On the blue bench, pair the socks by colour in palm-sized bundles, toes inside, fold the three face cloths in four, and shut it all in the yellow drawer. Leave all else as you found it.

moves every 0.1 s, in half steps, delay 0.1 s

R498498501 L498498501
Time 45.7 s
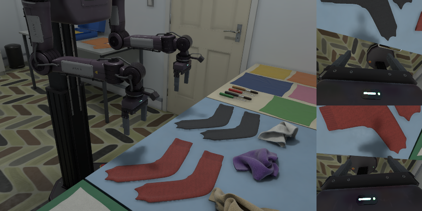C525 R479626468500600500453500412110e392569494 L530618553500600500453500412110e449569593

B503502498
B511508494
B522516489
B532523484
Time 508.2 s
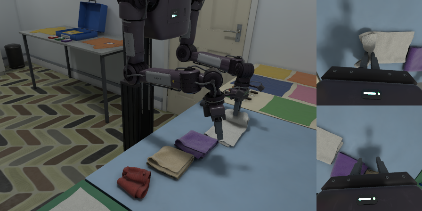C525 R558627455519597485492486401042e477587515 L594641525494599486437485424008e538586597

L469466465496498498500
L469474465496498498500
L468482464497498499500
L469492465498496501500
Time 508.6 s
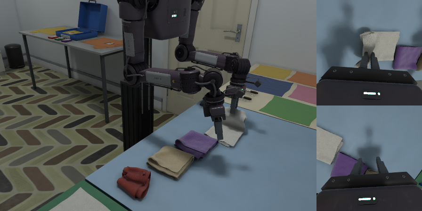C525 R558627455519597485492486401042e477587515 L587635517495599483438484423008e536586596

L469502465497496502500
L469512465497496502500
L469518465
L469526465498498501500
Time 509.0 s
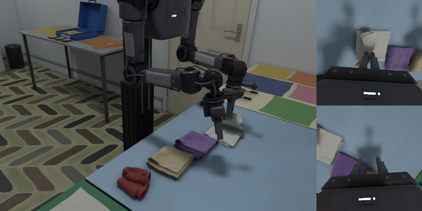C525 R558627455519597485492486401042e477587515 L581636509495598482441482421008e538586595

L473528468497496502500
L482516481
hold
hold
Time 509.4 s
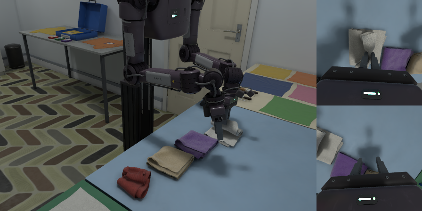C525 R558627455519597485492486401042e477587515 L576641503494598481442481420008e542586594

hold
hold
hold
L501500502
hold
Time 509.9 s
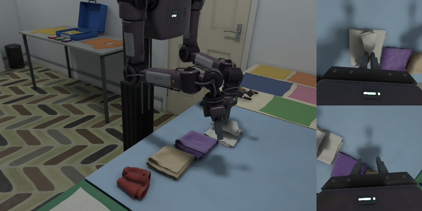C525 R558627455519597485492486401042e477587515 L576641503494598481442481421008e542586594

hold
L497502499e498500497
L489520488500498500500e504498492
L480540478
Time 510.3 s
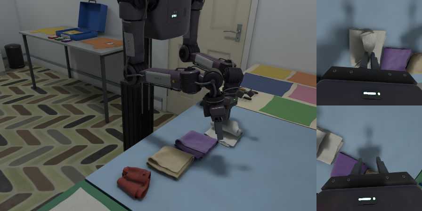C525 R558627455519597485492486401042e477587515 L576641503494598481442481421008e541586594

L483542478
L485534486498498501510
L493518493
L496506501500500500500
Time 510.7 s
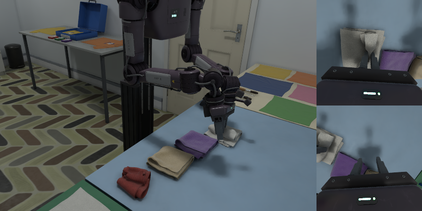C525 R558627455519597485492486401042e477587515 L573650498494598481443481420008e544585592

hold
hold
hold
L499498503500500500516
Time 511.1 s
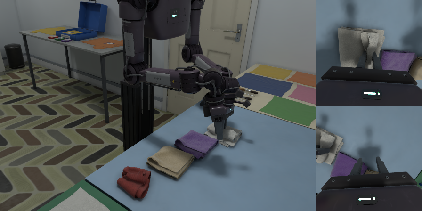C525 R558627455519597485492486401042e476587515 L572651497494598481443481420018e545585592

L498498501
L497492499498500501506
L498468501
L499444503499500498500
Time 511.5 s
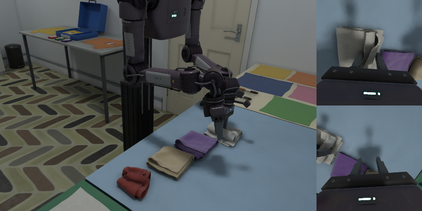C525 R558627455519597485492486401042e477587515 L572650497494598481443480420038e544585592

L503440505499500496500
L507446510498500494500
L511454517498500494500
L514460520498500494500
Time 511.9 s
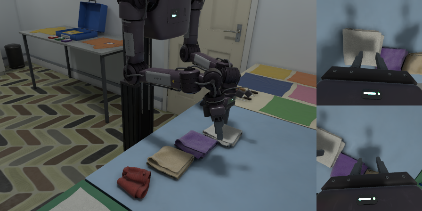C525 R558627455519597485492486401042e477587515 L573638498496598480443481420038e542586593

L510476515
hold
hold
hold
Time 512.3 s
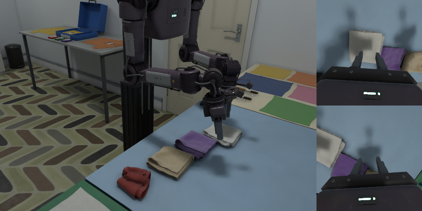C525 R558627455519597485492486401042e477587515 L575633501499598479442482420038e541586595

B498498500
B493492500
L497498502 B486483500
B479475500
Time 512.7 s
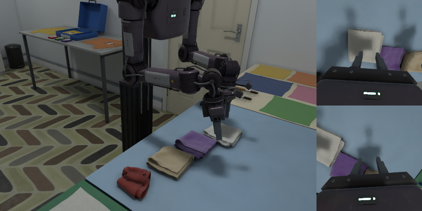C525 R556627455519597485492486401042e475587514 L573633500498598479443482420038e539586595

B473467500
B468461500
B463456500
B461453501
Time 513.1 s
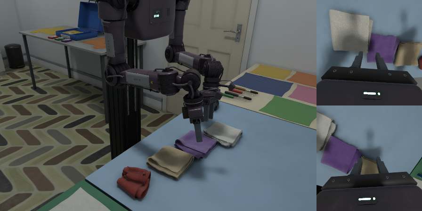C525 R535627450519597485492486401042e457587511 L552633496499598479442482420038e522586591

B460451501
B459451500
B460453500
B463456500
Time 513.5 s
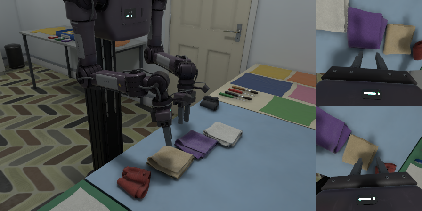C525 R507627443519597485492486401042e430587504 L525633489499598479443482420038e494586585

B467460500
B472466500
B478473500
B484481500
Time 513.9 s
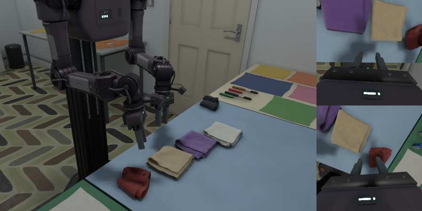C525 R486627438520597485492486401042e407587498 L503633484499598479443482420038e472586579

B491490500
hold
hold
hold
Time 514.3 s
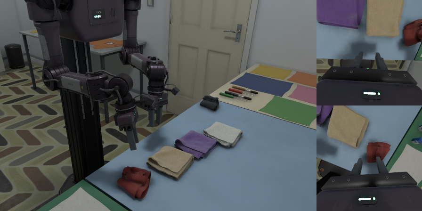C525 R481627437519597485492486401042e400587497 L498633483499598479443482420038e465586578

hold
hold
hold
hold
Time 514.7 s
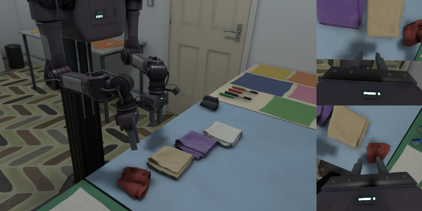C525 R481627437519597485492486401042e400587497 L499633483499598479443482420038e465586578

hold
hold
hold
L498496526498486497500
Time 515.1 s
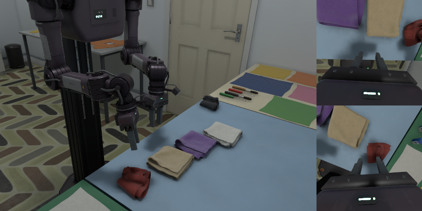C525 R481627437519597485492486401042e400587497 L499633483499598479443482420038e465586578

L496494551497472495500
L497496560497470495500
L498496557495470496500
L498498554494468495500
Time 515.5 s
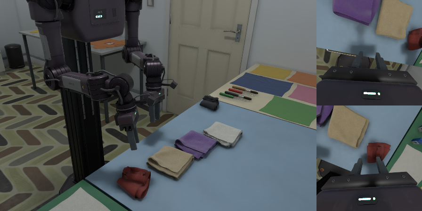C525 R481627438519597485493486401042e400587497 L498632493506597477458482411038e465587589

L499498552495468493497
L498498547497470495500
L498498547495470496500
L497500546493470497500
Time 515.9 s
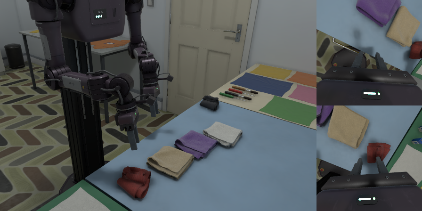C525 R481627438519597485493486401042e400587497 L498632504516596476480480404035e471585605

L496500544491472501500
L496500544489472502500
L498500543487472502500
L499500542487472502500
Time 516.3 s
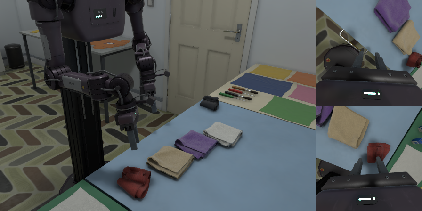C525 R481627438519597485493486401042e400587497 L497632514521594473502472404035e475581617

L497500541488472501497
L498500540488474501500
L500502539488474501496e522472536
L497502538488472501500e526474531
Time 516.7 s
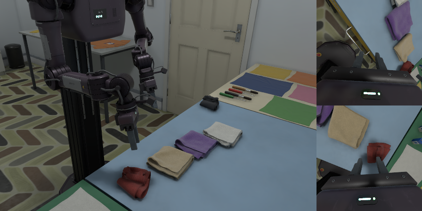C525 R481627438519597485493486401042e400587497 L497632523526592469523463410035e478575628

L499502537488472501500e520476525
L498502536489472502500e509480523
L496502534488472501500
L496504534488472501500
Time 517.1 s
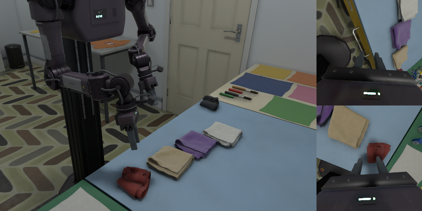C525 R481627438519597485493486401042e400587497 L497633531532589468542456420031e482569635

L498504533488472501500
L497504531488474501497
L498504528488474501500
L499504527489472502500
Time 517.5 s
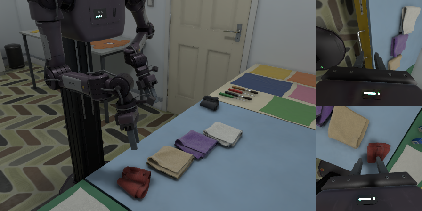C525 R481627438519597485493486401042e400587497 L497634538538586467558450435031e481566639

L498506526489474502500
L499504516493484500500
L499500506
hold
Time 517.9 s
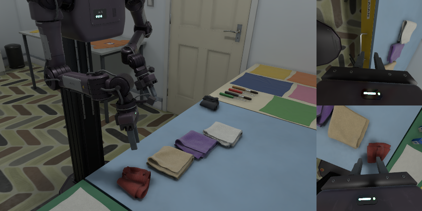C525 R481627438519597485493486401042e400587497 L497635542542585467567447449028e477564641

hold
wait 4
L497500499
hold
hold
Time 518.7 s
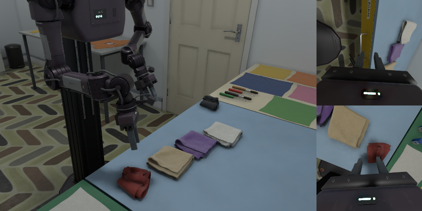C525 R481627438519597485493486401042e400587497 L496635542542585467567447448028e477564641

L497498499
hold
R498498501 L498500501
L498506501
Re511516505 L498514501e503516498
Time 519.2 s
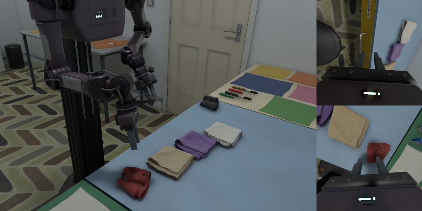C525 R481627438519597485493486401042e400587497 L496635542542585467567447448028e477565641

R498498501e517528510 L498522501e503528498
Re518530512 L498526501e502532499
Re517524508 L498524501e499528498
Re512520504 L498518501e499522498
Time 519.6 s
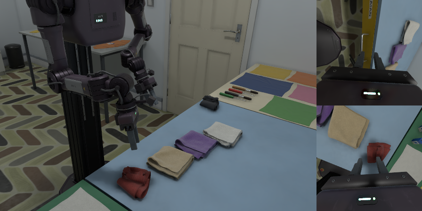C525 R481627438519597485493486401042e403591499 L496640542542585468567447448028e477569641

R497500499 L497510499e502512499
R497500499
hold
hold
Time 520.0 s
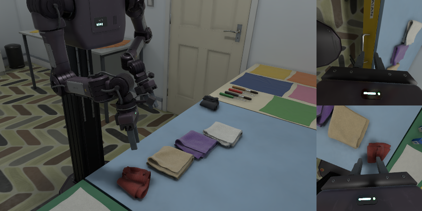C525 R481627438519597485492486401042e404594500 L496642542542585467567447448028e477572641

R498500501 L498504501
L499530498
L500558493
L503568491
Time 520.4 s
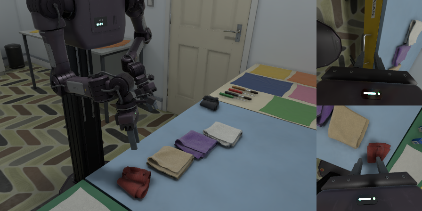C525 R481627438519597485492486401042e404594500 L496647541542585468567447448028e477573640

L507564488
L509560489
L509556489e500518476
L514552488e504518473
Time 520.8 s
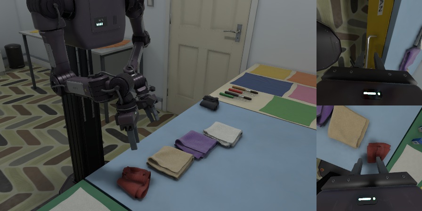C525 R481627438519597485493486401042e404594500 L498662539542585468567447448028e474577636

L517548486e502520474
L520546484
L524544481
L525548480
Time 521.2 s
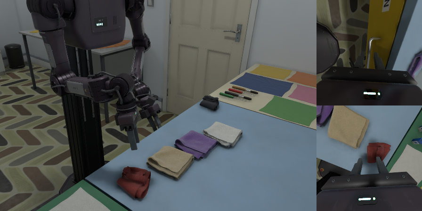C525 R481627438519597485493486401042e404594500 L503673535542585468567447448028e475582630

L525548480
L514530488
hold
hold
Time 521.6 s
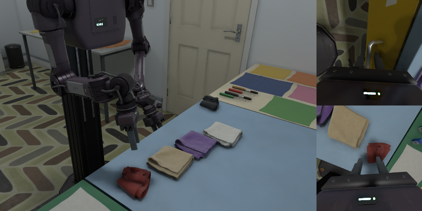C525 R482627438519597485493486401042e404594500 L507681532542585468567447448028e474586623

L498498504500500500492
L498500501
hold
hold
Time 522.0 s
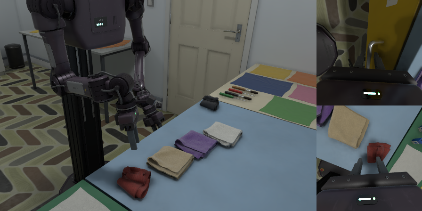C525 R481627438519597485493486401042e404594500 L507681532542585467567447448028e474586623

hold
hold
L498498501500500500493
hold
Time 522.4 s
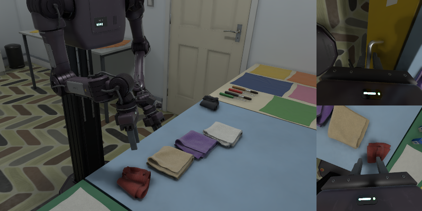C525 R481627438519597485493486401042e404594500 L507681532542585467567447448014e474586623

hold
hold
L488500511501500502500
L475500520504500502500
L466500525505500504500e497492514
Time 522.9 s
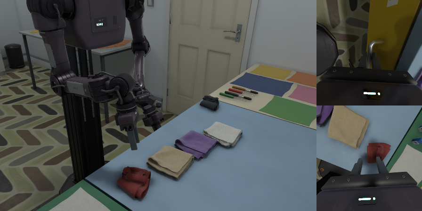C525 R481627438519597485493486401042e404594500 L506681533541585468568448448014e474585624

L463502528505500507500e499490516
L465502526505500507500e496492515
L466502525506500505500e495492513
L466502525507500507500
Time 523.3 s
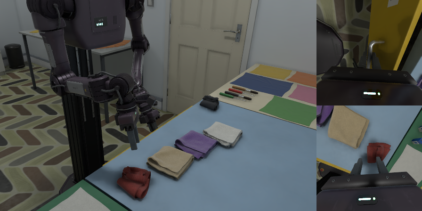C525 R481627438519597485493486401042e404594500 L499681538538588471570452447014e473583627

L466502525506500508500
L465502526505502507500
L465502526506502505500
L465502526507500507500
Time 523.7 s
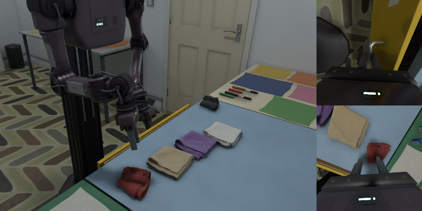C525 R481627438519597485493486401042e404594500 L493681543534591474572458445014e472582630

L465502526507500510500
L465504526507500510500
L466504525507500507500e500494510
L465502526507500507500
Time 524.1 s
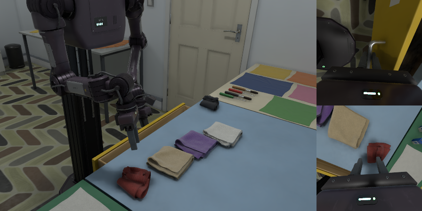C525 R481627438519597485493486401042e404594500 L486681548528594478575465443014e470580633

L465502526508502509500
L465502526507502510500
L465502526507500510500
L464502529508500509500
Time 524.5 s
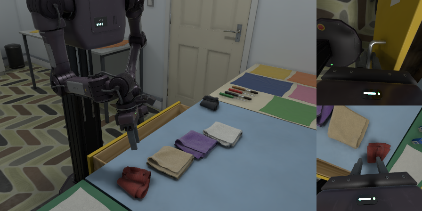C525 R481627438519597485493486401042e404594500 L479681553522596483576472442014e469578636

L464502529507500507500
L463502530508500509500
L460502530507500510500e497490509
L460502530507500510500e500490510
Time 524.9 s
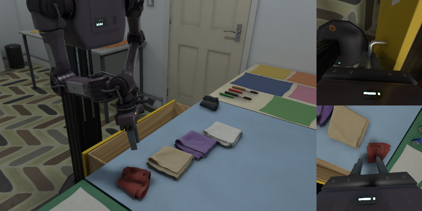C525 R481627438519597485492486401042e404594500 L472681559516598488578480441014e467576638

L461502529507502507500
L476502519505502504500
hold
hold
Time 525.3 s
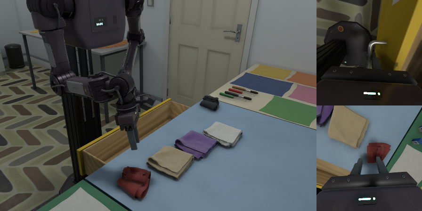C525 R481627438519597485493486401042e404594500 L466682563511599492578486439014e466574640

L498500501
L497500502
L490500507501500502500
L482500512502500503500
L478500517503500505500
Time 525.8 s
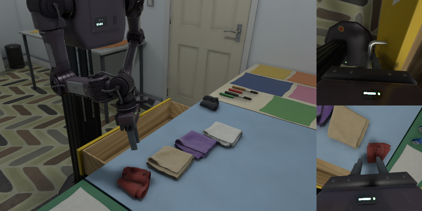C525 R482627438519597485493486401042e404594500 L466682564511599492579487440014e466574640

L478500517
L478500517502500503500
L476500519503500505500
L478500517505500504500
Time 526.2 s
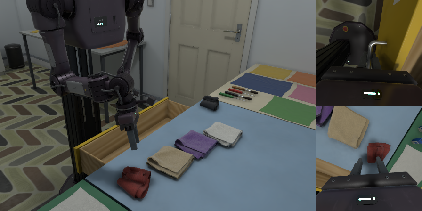C525 R481627438519597485493486401042e404594500 L461682567508600494579490439014e465573641

L480500516504500502500
L477500516502500503500
L477500516503500505500
L477500516
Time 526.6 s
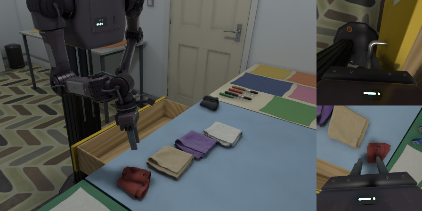C525 R481627438519597485493486401042e404594500 L457682570505600496579494440014e464572642

L480500516502500503500
L478500517e503496505
L478500517
L478500517501502502500
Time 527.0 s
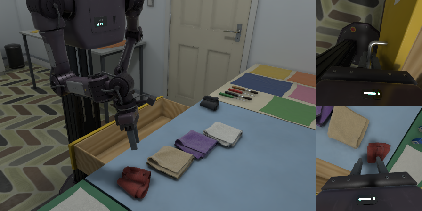C525 R481627438519597485493486401042e404594500 L453682573503600498580496440014e463571643

L478500517502502503500
L477500516502500503500
L479500515504500502500
L478500517
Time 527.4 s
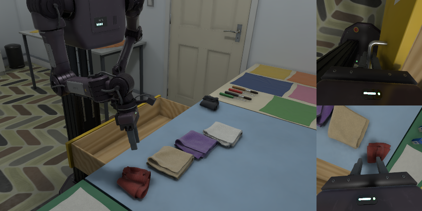C525 R481627438519597485493486401042e404594500 L449682577501600499579498439014e463570644

L480500516501500502500
L485500510
L493500505
hold
